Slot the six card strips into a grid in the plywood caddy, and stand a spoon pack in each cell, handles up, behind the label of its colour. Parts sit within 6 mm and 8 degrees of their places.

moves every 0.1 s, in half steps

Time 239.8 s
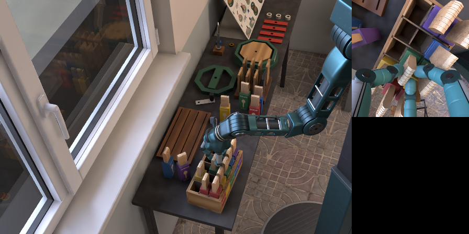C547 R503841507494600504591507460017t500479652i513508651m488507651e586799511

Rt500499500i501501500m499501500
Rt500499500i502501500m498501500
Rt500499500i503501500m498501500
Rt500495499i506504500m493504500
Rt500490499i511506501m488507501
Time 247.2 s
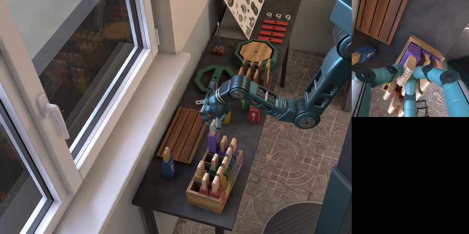C547 R504822533490599504590510458015t500479653i511506650m489506649e583798518

R502504500
R500508500
R500510498
R500512498
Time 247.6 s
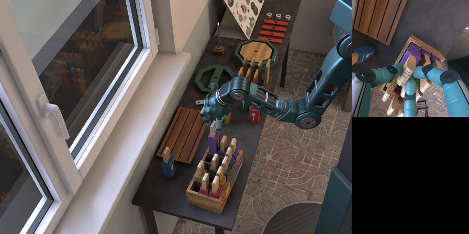C547 R505823533490599504590510458015t500479653i511506650m489506649e584799517

R500510500
hold
hold
hold
R500512500
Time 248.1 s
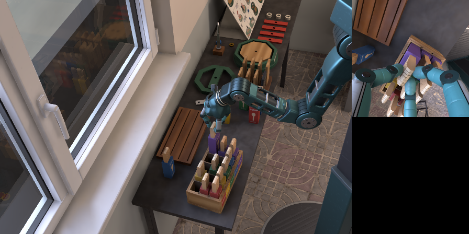C547 R504825533490599504590510458015t500479653i511506650m489506649e585799517

R502526500
R502542500
R502552500
R500558500
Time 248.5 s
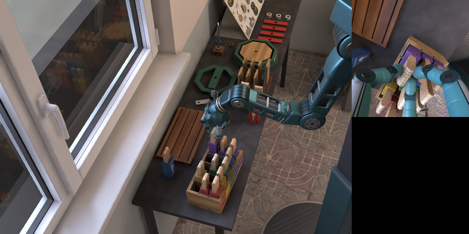C547 R505834533491599504590510458015t500479653i511506650m489506649e588800517

R500554500
R500542500
R500526500
R500510500
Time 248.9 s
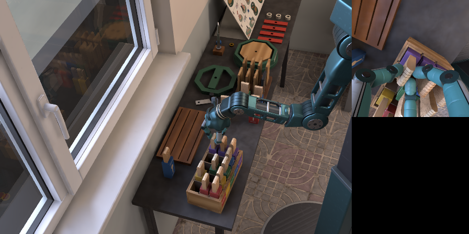C547 R504841533490599504590510458015t500479653i511506649m489506649e590800517

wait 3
R500502500t500511496i492496496m507496496
Rt500504499i497498499m502499499
R500500500t500499500i501500500m499500500
Ri501501500m499501500
Rt500499499i502501500m498501500
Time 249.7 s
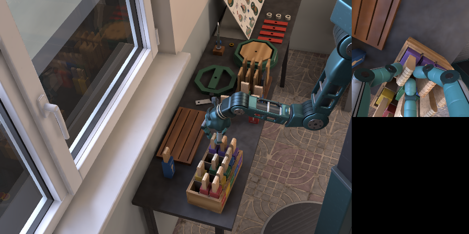C547 R505842533490599504590510458018t500476653i512507650m488507650e590800517

Rt500498499i503501500m498501500
Rt500495500i508504501m493504501
R500500500t500491500i512507502m488507502
Rt500495500i511506502m489506502
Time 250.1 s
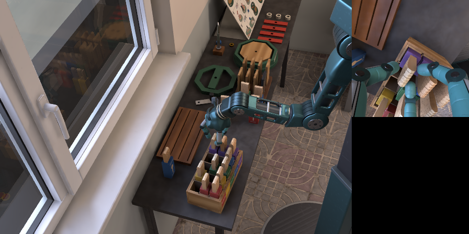C547 R505842533490599504590510458036t500469653i521512651m479512651e590800517

hold
R500498500m496502501
R500486500i502501501
R502472504
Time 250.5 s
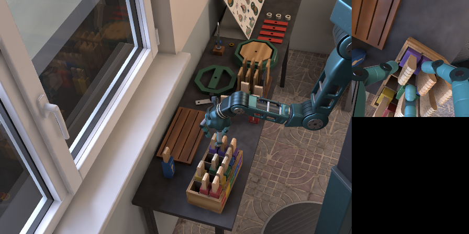C547 R505840533490599504590510458044t500469653i526515652m474515652e590800517

R509462523500508500500
R517462547500520500500
R526474574498538500500
R535488592498552500500
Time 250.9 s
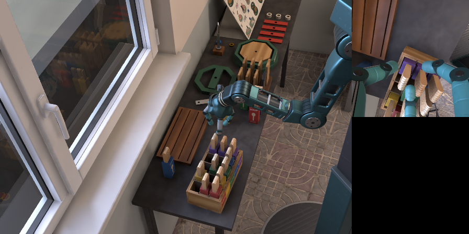C547 R509833544491599504581510442045t500469653i526515653m474515652e589800518

R540498599500562498500
R542500595502568498500
R547500585502570498500
R553500577500570498500
